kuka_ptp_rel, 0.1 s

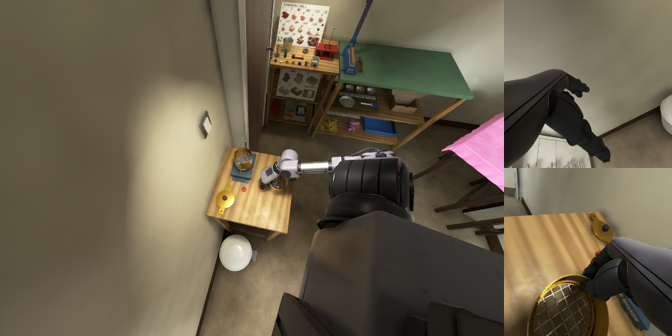R joints -39 42 109 55 -40 -39, 229 -402 80, -9 -8 -99, 76 64 -12, 0, tips 15 41 124, 21 52 126, 5 51 125, -12 42 56, -28 39 52. L joints -56 0 131 -14 -39 22, 170 295 165, 0 0 -100, -97 -25 0, 96, tips 15 12 123, 26 -105 124, 5 -106 125, -16 -106 122, -40 -102 103. Torso joints 781. Base. Head -67 63. Camera 184 -58 944, 17 -41 -89, -92 -39 0

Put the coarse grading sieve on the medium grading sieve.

R: PTP_REL {A1 0.14, A2 0.09, A3 0.04, A4 0.03, A5 -0.13, A6 0.12}
